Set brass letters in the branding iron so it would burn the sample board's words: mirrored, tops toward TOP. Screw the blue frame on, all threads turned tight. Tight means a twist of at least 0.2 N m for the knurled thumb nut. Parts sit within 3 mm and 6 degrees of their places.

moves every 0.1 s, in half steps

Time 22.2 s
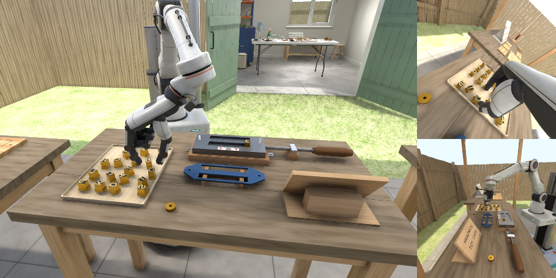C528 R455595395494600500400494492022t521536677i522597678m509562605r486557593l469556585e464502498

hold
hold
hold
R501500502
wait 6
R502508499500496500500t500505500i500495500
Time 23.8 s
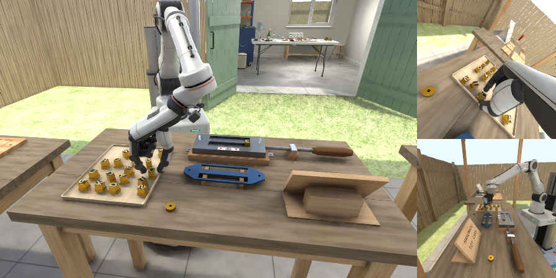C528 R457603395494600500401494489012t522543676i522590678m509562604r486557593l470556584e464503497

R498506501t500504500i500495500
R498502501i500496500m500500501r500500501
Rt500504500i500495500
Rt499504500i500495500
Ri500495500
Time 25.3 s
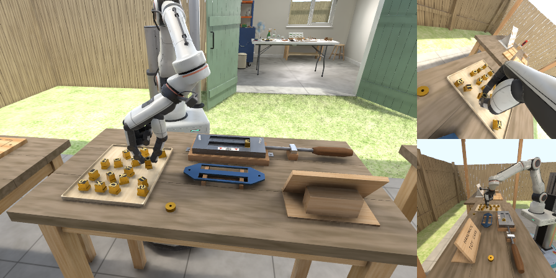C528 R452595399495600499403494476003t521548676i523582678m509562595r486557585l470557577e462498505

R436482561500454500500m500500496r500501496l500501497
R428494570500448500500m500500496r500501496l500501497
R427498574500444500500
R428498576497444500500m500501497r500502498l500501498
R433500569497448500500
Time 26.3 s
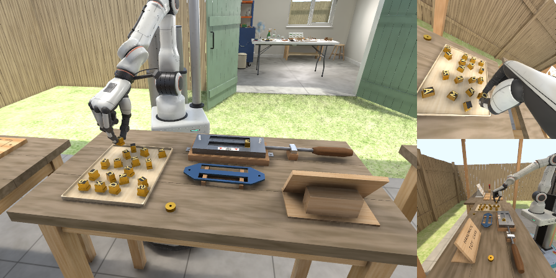C528 R421594430498600495453494412004t521548676i523582678m509564589r485560580l469559572e453490557

R474512522501482502500
R483522517500488500500
R491528511500494500500
R495530504
R500528500
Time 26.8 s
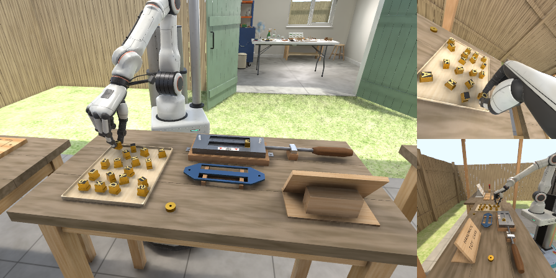C528 R417601433498600495460495408004t521548676i523582678m509564589r485560580l469559572e454490556

R500520500
R501512502
hold
hold
R500500500500498500500t502510497i502491497r500501499
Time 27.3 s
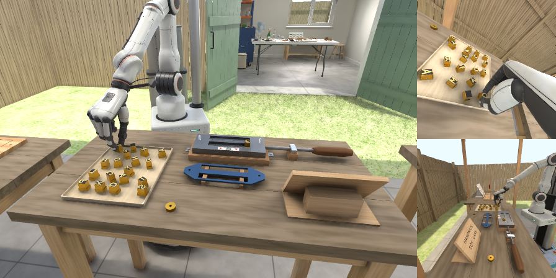C528 R417604433498600495461494408004t521548676i523582678m509564589r485560580l469559572e454489554

Rt501504499i501496499
Rt500499500i500501500r500499500
Rr500499500
Rt500498500i499502500
Rt500498500i499502500
Rt500496500i499504500
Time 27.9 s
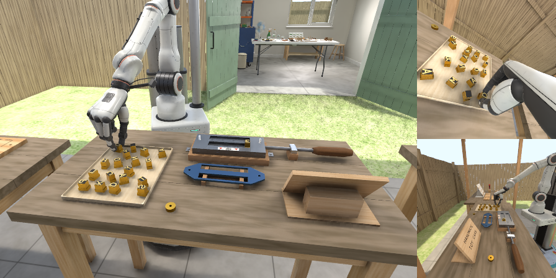C528 R417604433498600495461494408007t521546676i522584678m509564589r486560580l469559572e454489554

hold
Rt500499500i499504500m500498507r500497504l501498505
Ri500503500m500499505r500498509l500498504
R500498500m499498511r500499507l501497508
R498488501m499500507r500500505l500499505
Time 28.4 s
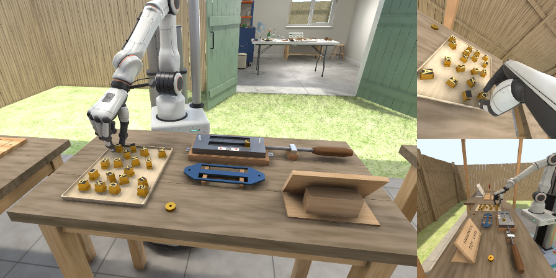C528 R417604433498600495461495408011t521543676i522590678m509562595r486557587l469557577e454489554

R498476501t500499500i499501500m500500505r500500503l501500505
R500470500500510500500t500493500i499506500m500500503r500500503l501500502
R500468500500522500500i499506500m500500503r500500503l501500502
R500470500500530500500r500500503l500500502
R500480500500536500500m500500503r500500503l500500502
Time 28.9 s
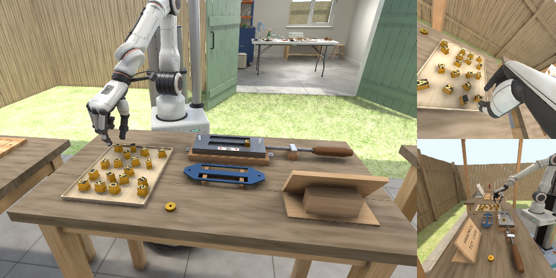C528 R417596433498600495449494414021t521537677i521595678m509562603r486557591l469556583e454490558

R500490500501542502500m500500503
R499492498501548502500l501499501
R500492497500558500500r500500501l501499501
R502494499500568500500
R502496499503570500500
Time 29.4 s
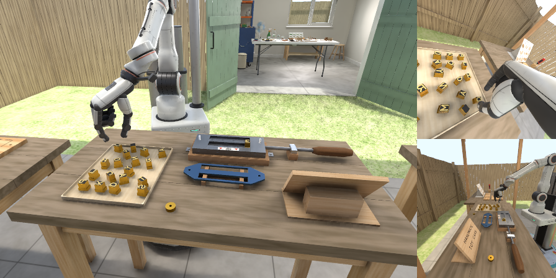C528 R417594433496600496414494450021t521537676i521597678m509562605r486557594l470555585e451489551

R500496497503572500500
R500496497503570500500
R502498499504568499500
R501500502504566499500
R500502500503558500500
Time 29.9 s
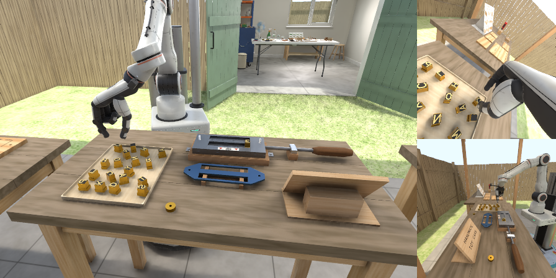C528 R417593433494600499401495512021t521537676i521597678m509562605r486557594l470555585e451490530

R500502500503546500500
R500506500503536497500
R501514502502520499500
R500516503502508499500
R500510503
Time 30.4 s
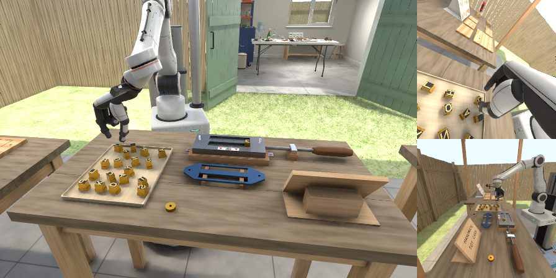C528 R417595433495600502408494539021t521537676i521597678m509562605r486557594l470555585e451492519

hold
hold
hold
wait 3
R503510503500498500500t500505500i500495499
R504520505501496502500
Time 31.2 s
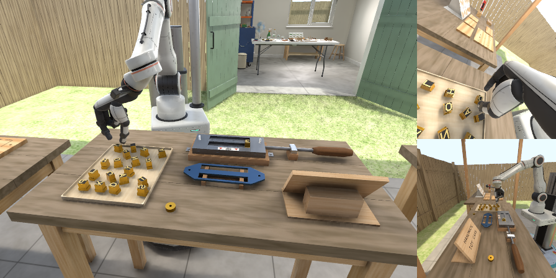C528 R418597433495600503408495538018t521539676i521594678m509562605r486557594l470555585e451492518

R504528505500496503500i500495500
R504530502i500497500m500500499r500500499l500500499
R503526503i500499500m499500500r499500500l501500500
R500518500t500503499i500497499r500500499l500500499
R498510501t501507498i501494498m500500497r500500497l500500498
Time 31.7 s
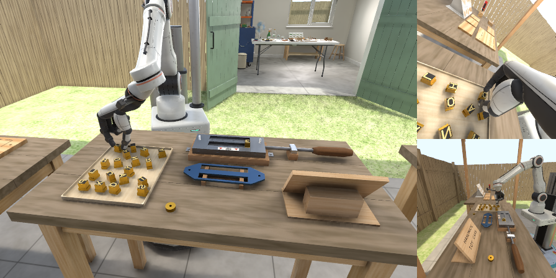C528 R418604433494600502407493537012t521543676i522590678m509562605r486557593l470555584e452493516

Rt500504500i500496500m500500501r500500501l500500501
Ri500498501m500500501r500500501l500500501
Rt499496501i499504501
Rt500504499i500496499m500500499r500500499l500500499
Rt500510498i501491498m500499495r500500496l501501496
Rt500501500i500499500m499500500r500500501l501500500
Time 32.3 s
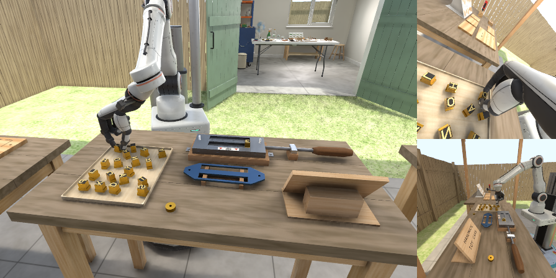C528 R418604433494600502407494537006t521547676i522586677m509562604r486557592l469556583e451493516

Rm500500501r500500501
Rt501503499i501497499m500501500r500501500l500500501
Rt501509497i501491497m501500495r500500496l500500496
Rt501511497i501490497l501501496
R500496500i501490497m500500495r500500496l501501496
